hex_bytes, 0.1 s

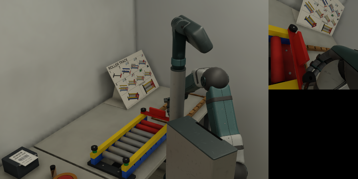R 183 838 1513, -3 100 1, -18 -1 98, 24, tips 15 26 125, 24 65 125, 6 65 125. Base. Camera 955, -1 41 91, 100 2 0

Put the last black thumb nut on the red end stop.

8047F881C80E7FD7FFE96800800800800800800800800800800800800
